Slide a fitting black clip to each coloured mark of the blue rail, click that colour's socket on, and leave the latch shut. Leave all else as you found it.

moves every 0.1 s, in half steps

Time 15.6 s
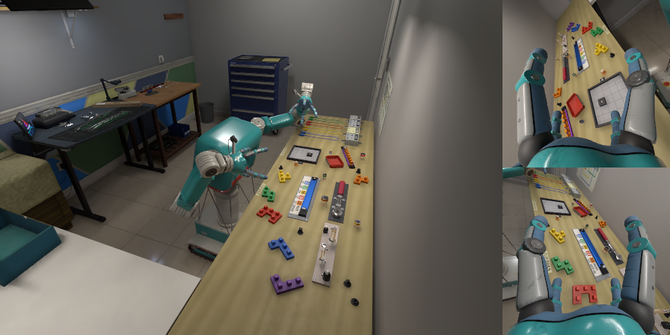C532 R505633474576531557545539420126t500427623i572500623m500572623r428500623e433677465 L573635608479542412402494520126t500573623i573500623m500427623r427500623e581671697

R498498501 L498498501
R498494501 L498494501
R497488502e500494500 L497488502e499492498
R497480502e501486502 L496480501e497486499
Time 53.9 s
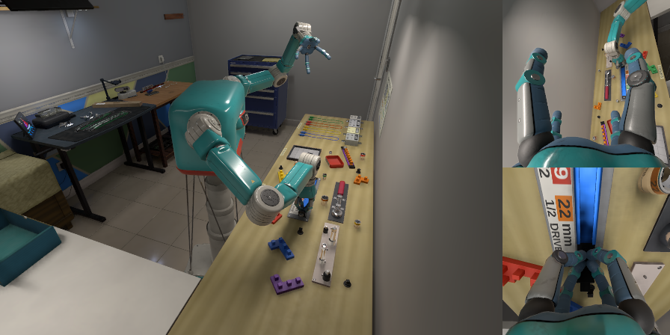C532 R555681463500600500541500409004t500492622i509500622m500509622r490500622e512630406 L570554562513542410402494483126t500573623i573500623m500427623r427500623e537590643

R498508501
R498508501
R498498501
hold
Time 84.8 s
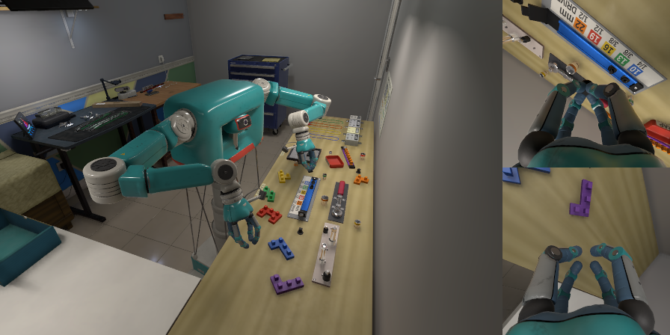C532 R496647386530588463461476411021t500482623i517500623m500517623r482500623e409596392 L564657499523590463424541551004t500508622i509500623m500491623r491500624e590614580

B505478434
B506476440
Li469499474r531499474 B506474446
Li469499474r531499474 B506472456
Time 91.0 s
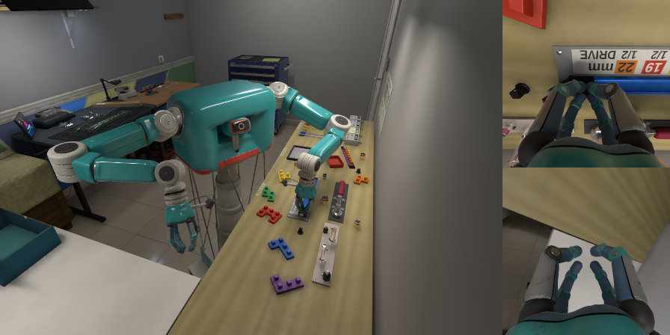C532 R457647382518588456436476427021t500482623i517500623m500517623r482500623e376596414 L555684466500600500458500591003t500509623i509500623m500492622r491500623e596620526

L523506559i468499472r532499472
L527506569i468499472r532499472
L530506578i467499472r531499473
L534508583t500480485i468500475m500529477r529500476
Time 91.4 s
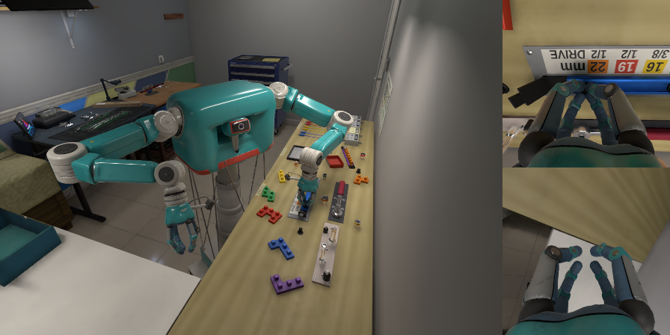C532 R457647382518588456436476427021t500482623i517500623m500517623r482500623e376596414 L559684477499600497460502592003t500507622i511500624m500491623r494500622e602619537

L533508586
L533508586
L533510582
L532510580
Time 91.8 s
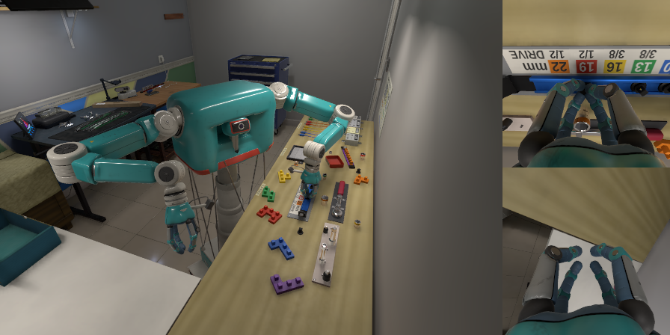C532 R457647382518588456436476427021t500482623i517500623m500517623r482500623e376596414 L564683490499600497460502592003t500506621i511500624m500490623r494500621e606617550

L527510566
L521510549
L514508532
hold
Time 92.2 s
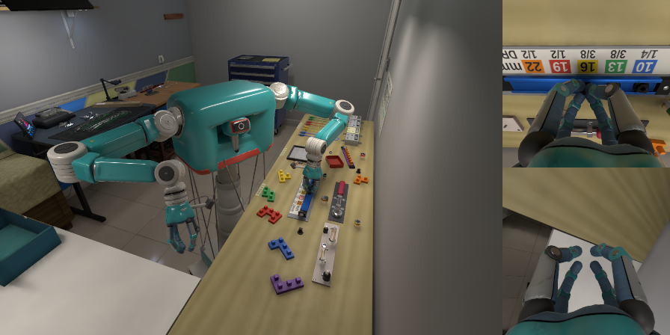C532 R457647382518588456436476427021t500482623i517500623m500517623r482500623e376596414 L567683498499600498460502591003t500507622i511500624m500490623r494500621e608615558

hold
hold
L503506508t500486491i476500484m500522485r520500486
L503504505t500496498i492500497m500507497r506500497
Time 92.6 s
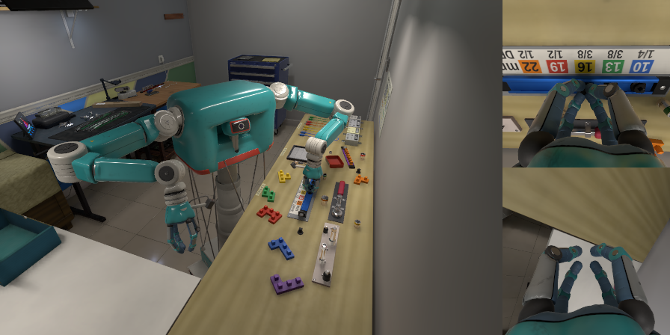C532 R457647382518588456436476427021t500482623i517500623m500517623r482500623e376596414 L568683498499600498459501591003t500507622i511500624m500490623r494500622e608615558

L503502505t500501500i501500500m500499500r499500500
Lt500502500i502500500m500498500r498500500
Lt500503500i504500500m500497500r497500500
Lt500504500i505500500m500496500r495500500
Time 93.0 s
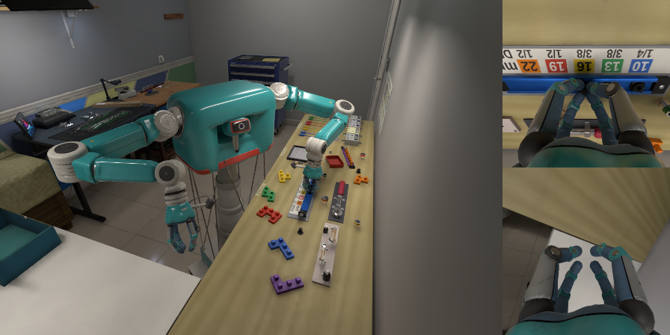C532 R457647382518588456436476427021t500482623i517500623m500517623r482500623e376596414 L568683499499600499459501591009t500510622i514500624m500488623r492500622e608614558

Lt500507500i506500499m500494499r492500500
Li506500499m500496500r493500501
Lt500504501r494500501
L498496501t500503501m500498501r496500501
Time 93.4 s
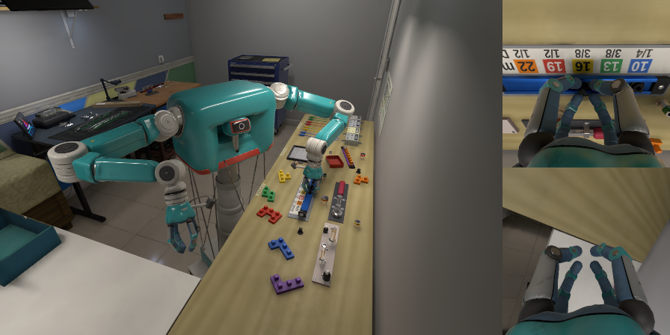C532 R457647382518588456436476427021t500482623i517500623m500517623r482500623e376596414 L568684499500600500459500591020t500516622i519500623m500483623r484500623e608615558

L499490503502498499500i500500501
L503474505m500499500
L507444507501498497500i498500500
L517424515497492495500
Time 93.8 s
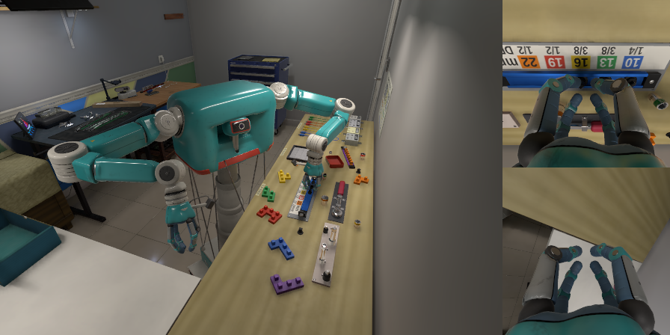C532 R457647382518588456436476427021t500482623i517500623m500517623r482500623e376596414 L569678500501600500458500591023t500518623i519500624m500482623r482500623e609611558

L539430529491482494500
L555448540490472492500
L557470542494466494500
L550486536496464498500
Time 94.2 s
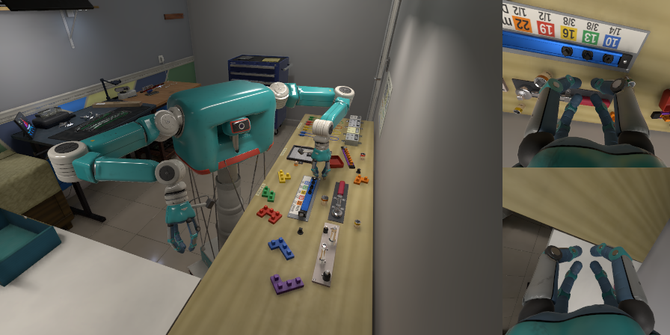C532 R457647383518588456436476427021t500482623i517500623m500517623r482500623e376596414 L580667507506600495441507581023t500518623i519500623m500482623r482500623e610600572

L545492532494462499500
L545496532493462497500
L547498534495462496500
L545498532495464496500
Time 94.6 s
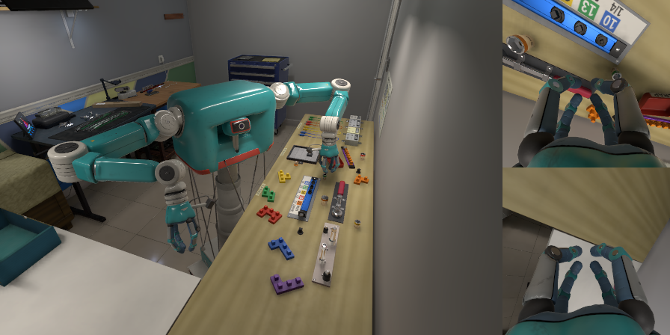C532 R457647383518588456436476427021t500482623i517500623m500517623r482500623e376596414 L590666514509599494421511560023t500518623i519500623m500482623r482500623e608595584

L544498531492464496500
L544498531491464494500
L544498531491464494500
L544498531491464494500
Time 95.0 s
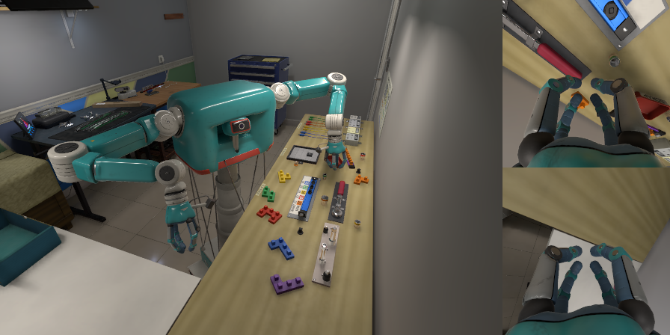C532 R457647382518588456436476427021t500482623i517500623m500517623r482500623e376596414 L600666521515598491408517536023t500518623i519500623m500482623r482500623e605590593

L544496531492464496500
L545496532493464497500
L545498532494464499500
L545498532496462501500
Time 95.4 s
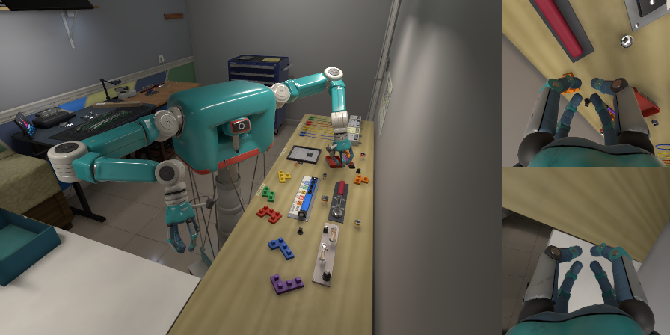C532 R457647382518588456436476427021t500482623i517500623m500517623r482500623e376596414 L610666528520598491403521508023t500518623i519500623m500482623r482500623e602585599

L545498532497462502500
L547498531496464505500
L545498532497464507500
L545498532499464510500
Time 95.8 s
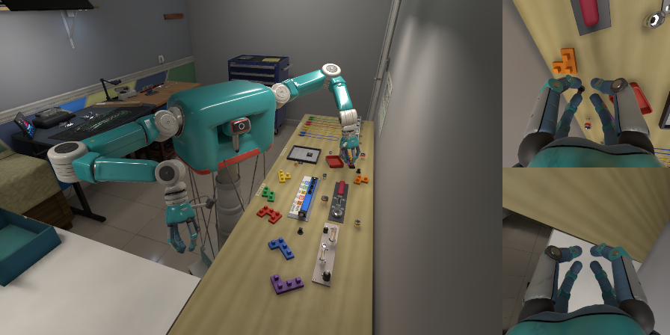C532 R457647382518588456436476427021t500482623i517500623m500517623r482500623e376596414 L621666535519598494404517480023t500518623i519500623m500482623r482500623e600582602

L543500529500466514500
L546504529502468518500
L551510533504472521500
L551520533503476519500
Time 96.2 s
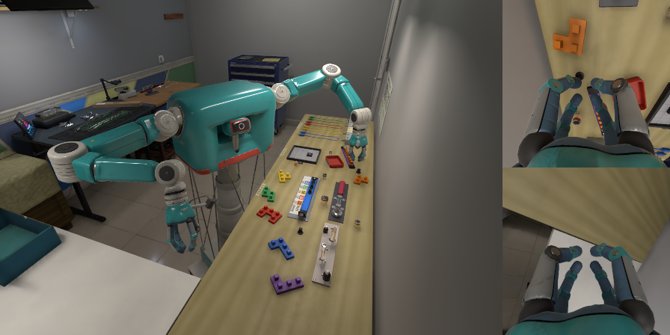C532 R457647382518588456436476427021t500482623i517500623m500517623r482500623e376596414 L631668542506600499410506457023t500518623i519500623m500482623r482500623e600583601

L543536529503482515500
L531544521502490511500
L514540510501496504500
L504528502
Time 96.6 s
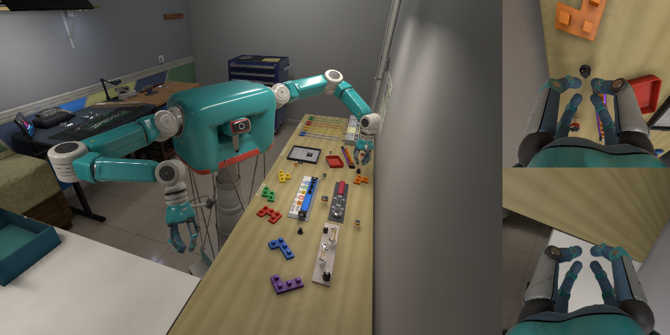C532 R457647382518588456436476427021t500482623i517500623m500517623r482500623e376596414 L638676546498600501414499449023t500518623i519500623m500482623r482500623e602589599

L500514500
L499504503e503496493
L498500501e502498496
Le500500500
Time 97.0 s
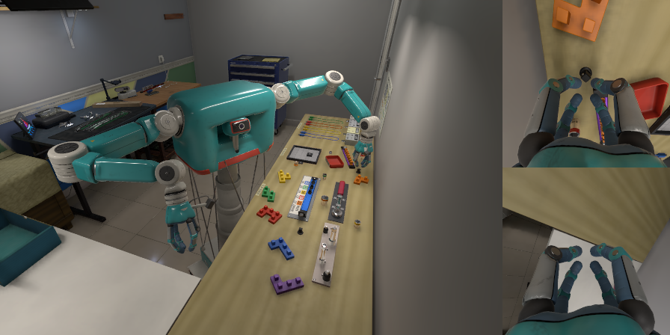C532 R457647382518588456436476427021t500482623i517500623m500517623r482500623e376596414 L638679546498600501414499449023t500518623i519500623m500482623r482500623e603590598

hold
hold
L499504496
L499510491499500498500
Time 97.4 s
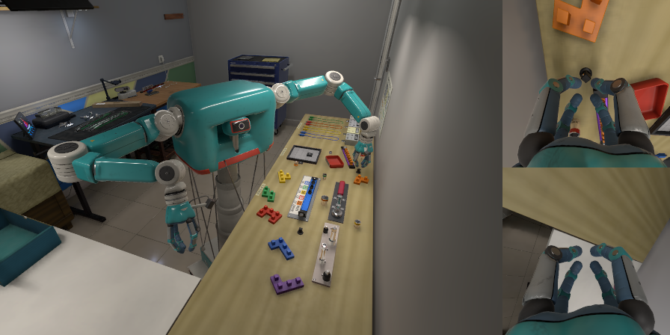C532 R457647382518588456436476427021t500482623i517500623m500517623r482500623e376596414 L638679546498600501414499449023t500518623i519500623m500482623r482500623e603590598

L498520489498500497500
L497528492
L498522497
L499510498
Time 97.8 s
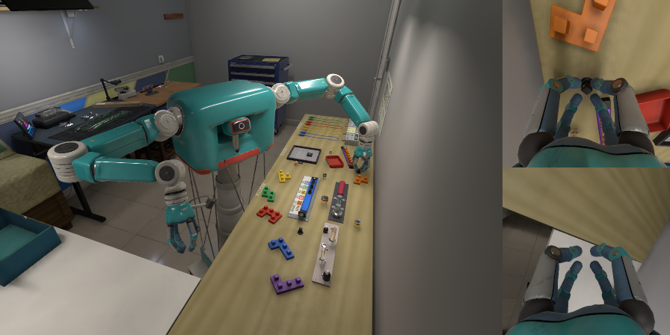C532 R457647382518588456436476427021t500482623i517500623m500517623r482500623e376596414 L638684544500600500414500449023t500518623i519500623m500482623r482500623e604594596

L500502500
hold
hold
L498498501t500495500i496500500m500504500r504500500
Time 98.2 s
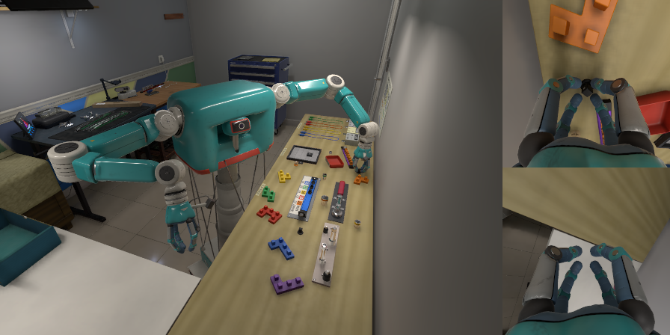C532 R457647382518588456436476427021t500482623i517500623m500517623r482500623e376596414 L638685544500600500414500449023t500518623i519500623m500482623r482500623e604594596

Li495500500m500505500r505500500
Lt500495500i495500500m500505500r505500500
Lt500495500i495500500m500505500r505500500
Lt500495500i495500500m500505500r505500500
